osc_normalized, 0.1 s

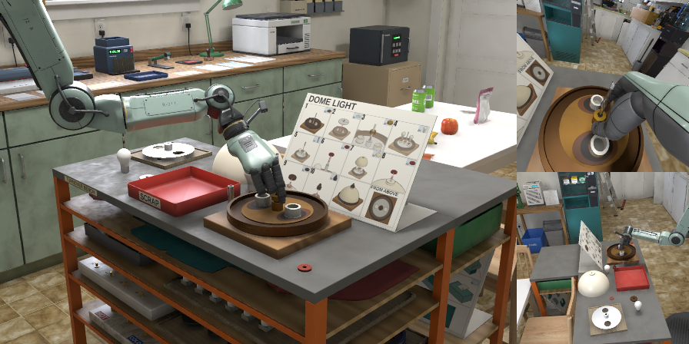R 649 -158 92, 35 1 -94, 2 -100 0, 23, tips 20 27 149, 20 86 150, 8 52 89, -13 48 80. Base. Camera 147 -1456 606, 32 90 -31, 94 -33 -1

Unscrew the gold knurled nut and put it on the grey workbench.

[0.001, 0.005, -0.001, 0.003, -0.004, -0.181, 0.62, 0.000, 0.000, 0.000, 0.000, 0.000, 0.000, 0.000, 0.000, 0.000, 0.000, 0.000, 0.000, 0.000, 0.000, 0.000]
